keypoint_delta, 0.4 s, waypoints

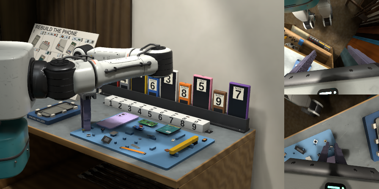R -190 618 1549, 0 100 0, -34 0 94, 21. L -620 459 1490, 0 100 0, -100 0 -3, 128. Camera 639, 0 31 95, 100 -1 0

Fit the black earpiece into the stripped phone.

R500500500497500508503500492 L500500500
